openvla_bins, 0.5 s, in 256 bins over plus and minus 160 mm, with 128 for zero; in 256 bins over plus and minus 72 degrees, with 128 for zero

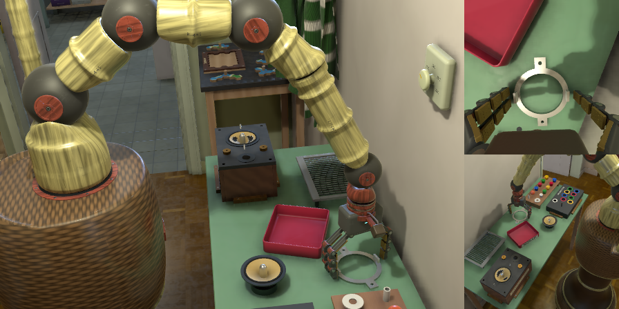R 307 273 1378, 7 86 50, 94 -22 26, 132. Base. Camera 956, -7 -86 -50

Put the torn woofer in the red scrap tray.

126 115 120 128 128 128 178 128 128 128
